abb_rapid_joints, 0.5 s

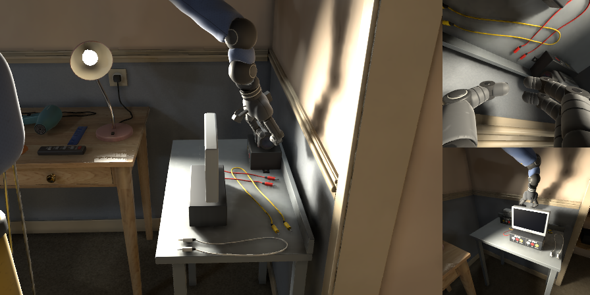R joints 96 83 111 99 56 -29 117, -318 -935 189, -12 -43 -90, 91 -41 7, 24, tips 0 -24 159, 15 22 160, -15 22 160. Torso joints 879. Base. Camera -954 124 787, 55 -70 -46, -79 -62 0
MoveAbsJ [96.1,82.7,110.6,98.5,55.6,-28.7,117.0], vmax, fine, tool0;
g_MoveTo 23.7;
Set_thumb [0.0,-24.0,158.7];
Set_index [15.2,22.2,160.1];
Set_middle [-15.2,22.2,160.1];
Set_torso [879.2];
Set_base [0.0,0.0,0.0];

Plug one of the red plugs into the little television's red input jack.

MoveAbsJ [100.8,92.3,113.7,81.7,54.3,-8.5,152.1], vmax, fine, tool0;
g_MoveTo 23.8;
Set_thumb [0.0,-24.5,158.5];
Set_index [15.2,21.7,160.2];
Set_middle [-15.2,21.7,160.2];
Set_base [0.2,0.0,0.0];
